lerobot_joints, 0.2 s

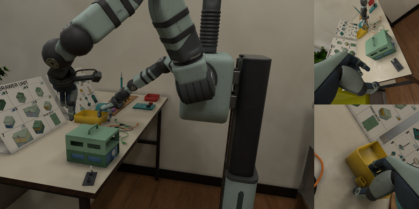R joints 88 48 48 62 7 -6 -71, 630 -391 819, 11 2 -99, 98 19 11, 36, tips 12 15 104, 17 63 105, 3 63 105, -11 64 102. L joints 162 16 -38 113 -49 -41 -70, 406 308 1094, -1 0 -100, -46 89 0, 19, tips 12 -17 104, 13 -61 105, 5 -37 63, -9 -34 55. Torso joints 759. Base. Camera 29 910 1323, 21 -94 -27, -97 -22 4
{"right_j1.pos": 87.7, "right_j2.pos": 48.4, "right_j3.pos": 48.5, "right_j4.pos": 61.9, "right_j5.pos": 6.8, "right_j6.pos": -6.0, "right_j7.pos": -71.2, "right_grip.pos": 45, "right_thumb_x.pos": 12.4, "right_thumb_y.pos": 14.9, "right_thumb_z.pos": 104.2, "right_index_x.pos": 17.3, "right_index_y.pos": 63.4, "right_index_z.pos": 105.5, "right_middle_x.pos": 3.0, "right_middle_y.pos": 63.5, "right_middle_z.pos": 105.0, "right_ring_x.pos": -10.8, "right_ring_y.pos": 63.6, "right_ring_z.pos": 102.4, "left_j1.pos": 161.8, "left_j2.pos": 15.8, "left_j3.pos": -38.0, "left_j4.pos": 113.4, "left_j5.pos": -49.0, "left_j6.pos": -40.6, "left_j7.pos": -69.6, "left_grip.pos": 24, "left_thumb_x.pos": 12.3, "left_thumb_y.pos": -17.5, "left_thumb_z.pos": 104.2, "left_index_x.pos": 12.7, "left_index_y.pos": -61.4, "left_index_z.pos": 105.4, "left_middle_x.pos": 5.4, "left_middle_y.pos": -37.1, "left_middle_z.pos": 63.0, "left_ring_x.pos": -8.6, "left_ring_y.pos": -34.1, "left_ring_z.pos": 55.3, "t1.pos": 758.7, "forward.pos": 0.0, "left.pos": 0.0, "turn_left.pos": 0.0}

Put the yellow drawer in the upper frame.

{"right_j1.pos": 87.8, "right_j2.pos": 48.5, "right_j3.pos": 48.5, "right_j4.pos": 61.9, "right_j5.pos": 6.8, "right_j6.pos": -6.0, "right_j7.pos": -71.2, "right_grip.pos": 39, "right_thumb_x.pos": 12.4, "right_thumb_y.pos": 18.9, "right_thumb_z.pos": 104.2, "right_index_x.pos": 17.3, "right_index_y.pos": 59.4, "right_index_z.pos": 105.5, "right_middle_x.pos": 3.0, "right_middle_y.pos": 60.5, "right_middle_z.pos": 105.0, "right_ring_x.pos": -10.8, "right_ring_y.pos": 59.6, "right_ring_z.pos": 102.4, "left_j1.pos": 161.8, "left_j2.pos": 15.8, "left_j3.pos": -38.0, "left_j4.pos": 113.4, "left_j5.pos": -49.0, "left_j6.pos": -40.6, "left_j7.pos": -69.6, "left_grip.pos": 24, "left_thumb_x.pos": 12.0, "left_thumb_y.pos": -16.7, "left_thumb_z.pos": 104.3, "left_index_x.pos": 12.3, "left_index_y.pos": -61.5, "left_index_z.pos": 105.4, "left_middle_x.pos": 5.4, "left_middle_y.pos": -36.9, "left_middle_z.pos": 63.3, "left_ring_x.pos": -8.7, "left_ring_y.pos": -34.0, "left_ring_z.pos": 54.9, "t1.pos": 758.7, "forward.pos": 0.0, "left.pos": 0.1, "turn_left.pos": 0.0}
